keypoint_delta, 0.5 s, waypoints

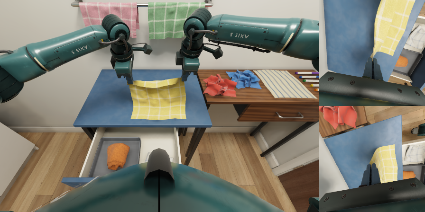R 101 322 446, -1 98 21, 0 21 -98, 2. L -120 336 446, 0 98 20, 1 20 -98, 2. Base. Head 0 48. Camera 665, 0 74 67, 100 0 0

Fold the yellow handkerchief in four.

R499534548501500499501501490 L500533548501501490501500499 E500500
